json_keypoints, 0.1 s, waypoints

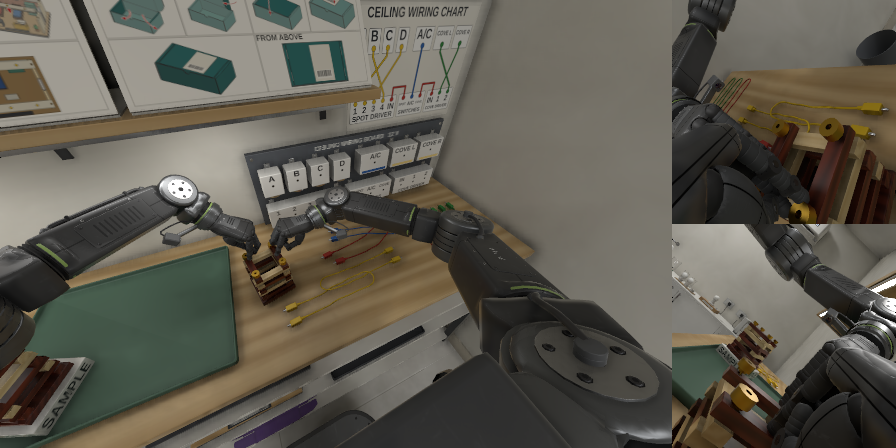R 517 -56 114, -4 60 -80, -6 80 60, 0, tips 17 37 67, 14 43 106, 5 37 62, -9 33 56, -18 32 50. L 536 16 124, -1 -4 -100, 41 91 -4, 0, tips 2 -49 94, 22 -43 106, 6 -44 105, -8 -36 47, -18 -35 43. Base. Head -25 44. Camera 122 -36 567, 65 -30 -69, -42 -91 0
{"right": {"points": [520.9, -128.4, 210.3, 517.2, -64.2, 108.5, 516.1, -48.3, 120.5], "thumb": [17.5, 37.2, 67.4], "index": [13.9, 43.2, 105.5], "middle": [5.0, 36.7, 62.1], "ring": [-8.5, 33.4, 56.1], "little": [-18.5, 32.3, 50.2]}, "left": {"points": [537.6, 20.4, 244.1, 540.4, 24.9, 123.8, 532.2, 6.7, 124.6], "thumb": [2.3, -49.2, 93.9], "index": [21.7, -43.3, 105.8], "middle": [6.0, -44.5, 105.2], "ring": [-8.5, -35.7, 47.2], "little": [-18.3, -34.8, 43.1]}, "base": [0.0, 0.0, 0.000], "head": [-0.435, 0.767]}

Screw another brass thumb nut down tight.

{"right": {"points": [522.2, -128.6, 195.9, 518.1, -66.8, 92.7, 517.4, -50.5, 104.4], "thumb": [17.4, 37.3, 67.4], "index": [21.0, 14.0, 88.5], "middle": [4.9, 35.9, 62.6], "ring": [-8.3, 33.2, 56.3], "little": [-18.4, 32.3, 50.1]}, "left": {"points": [542.8, 22.9, 242.2, 552.4, 42.3, 121.5, 531.9, -3.7, 123.0], "thumb": [9.4, -17.1, 102.0], "index": [20.5, -61.3, 104.4], "middle": [6.0, -61.3, 107.2], "ring": [-8.5, -34.1, 53.4], "little": [-17.2, -32.5, 49.8]}, "base": [0.0, -0.9, 0.000], "head": [-0.427, 0.765]}
